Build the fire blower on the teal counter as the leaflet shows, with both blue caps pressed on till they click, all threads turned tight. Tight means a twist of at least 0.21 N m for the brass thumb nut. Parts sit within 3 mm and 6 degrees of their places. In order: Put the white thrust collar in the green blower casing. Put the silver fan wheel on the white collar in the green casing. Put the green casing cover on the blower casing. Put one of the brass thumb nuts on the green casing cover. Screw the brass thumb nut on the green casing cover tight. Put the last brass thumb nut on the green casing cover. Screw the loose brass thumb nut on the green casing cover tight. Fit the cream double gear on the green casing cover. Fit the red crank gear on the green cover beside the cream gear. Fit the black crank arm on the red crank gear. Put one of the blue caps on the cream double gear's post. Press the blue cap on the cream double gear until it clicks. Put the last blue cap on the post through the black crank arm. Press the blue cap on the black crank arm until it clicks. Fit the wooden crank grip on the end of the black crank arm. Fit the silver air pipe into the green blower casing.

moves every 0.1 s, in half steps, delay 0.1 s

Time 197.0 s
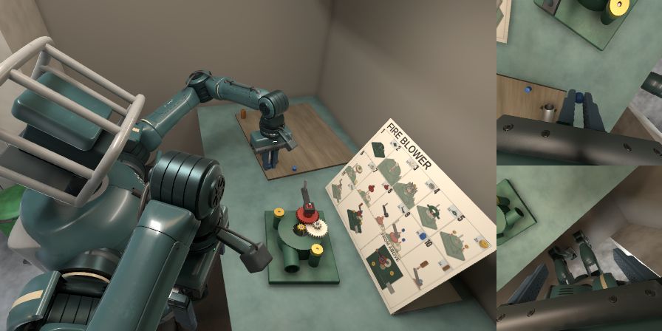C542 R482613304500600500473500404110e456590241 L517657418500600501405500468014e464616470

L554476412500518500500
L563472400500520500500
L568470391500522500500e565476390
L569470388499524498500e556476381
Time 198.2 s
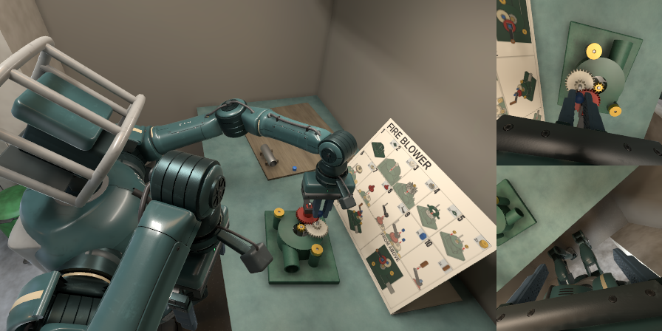C542 R482613304500600500473500404110e456590241 L546656371500600501400500501014e491613419

hold
hold
hold
L498504496
L497506495
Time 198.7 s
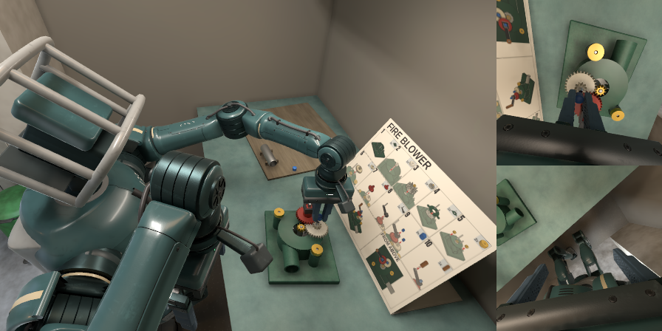C542 R482613304500600500473500404110e456590241 L547658371500600501400500501014e491615420

L497506495
L499506498
L500508500
L500510500
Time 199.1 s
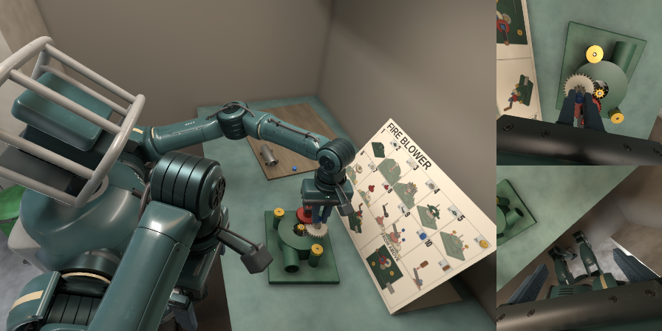C542 R482613304500600500473500404110e456590241 L546659370500600501400500501014e491615420

L500510500
L500510500
L500510500
L500508500
